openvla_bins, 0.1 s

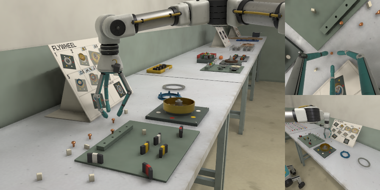R -106 61 1014, 0 96 27, -99 -4 15, 48, tips 0 -24 200, 22 13 200, -36 21 199. Base. Camera 356, 0 -96 -26

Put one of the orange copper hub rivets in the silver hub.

128 128 129 128 128 128 63 128 129 128 127 127 128 128 128 128 128 128 128
